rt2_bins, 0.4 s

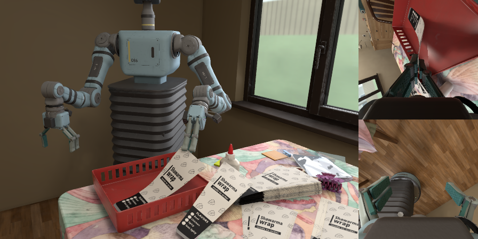R 454 -212 52, 0 0 -100, 0 -100 0, 120. L 478 311 126, 77 -4 -64, -64 2 -77, 2. Camera 1290 485 466, -93 -24 -28, -25 97 1

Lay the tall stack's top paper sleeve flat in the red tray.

0 128 128 128 128 128 128 0 120 136 87 129 147 128 255
